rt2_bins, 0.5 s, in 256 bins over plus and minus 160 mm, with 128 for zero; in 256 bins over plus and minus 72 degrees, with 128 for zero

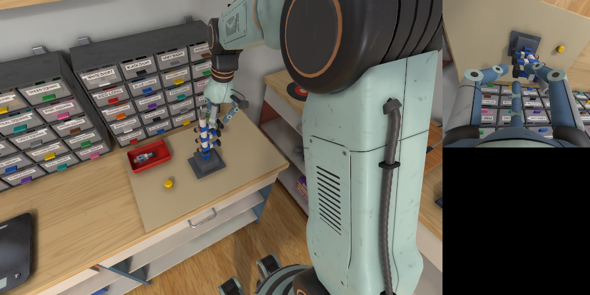R 476 -43 223, 1 10 -100, 29 95 9, 32, tips 0 -24 147, 21 12 147, -20 12 146. Base. Head -28 52. Camera 42 175 693, 55 -29 -78, -47 -88 0

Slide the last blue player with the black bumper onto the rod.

0 138 109 162 128 128 128 198 128 128 128 128 128 128 128 128 128 128 128 128 128 128
